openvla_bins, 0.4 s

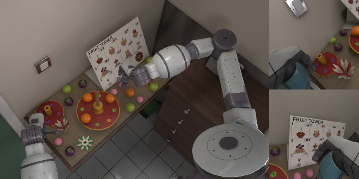R -69 -57 1556, -28 49 83, -12 -87 48, 56, tips 22 20 153, 29 97 155, 5 97 155. L -478 204 1441, -9 47 88, 34 84 -42, 56, tips 21 -20 153, 29 -96 154, 6 -96 154. Base. Camera 1577, 9 -47 -88

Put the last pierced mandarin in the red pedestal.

155 156 203 128 128 128 121 128 128 128 128 128 128 128 128 128 128 128 128 128 128 128 119 128 128 128 128 128 128 128 128 128 128 128 128
